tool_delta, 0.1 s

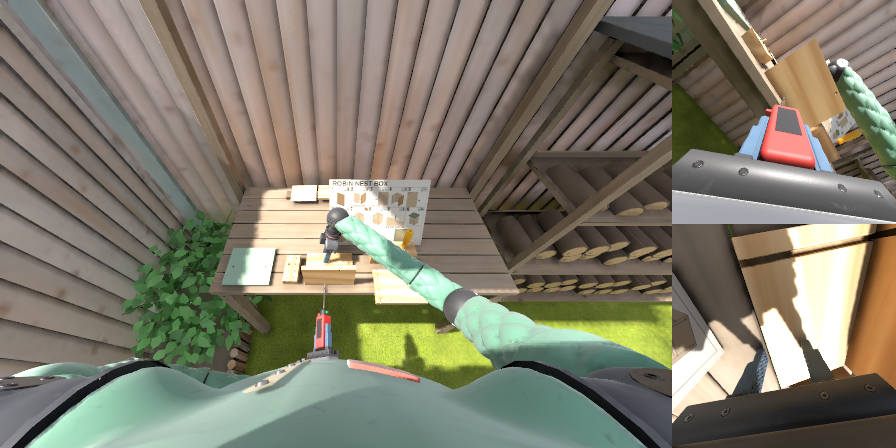R -44 859 493, -25 94 -23, 7 -22 -97, 48. L -46 874 197, -1 0 100, 70 -71 1, 42. Base. Head 0 52. Camera 1644, 0 79 61, 100 0 0

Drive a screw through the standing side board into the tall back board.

R500500500500500500500 L500501503500500500490 B500500500
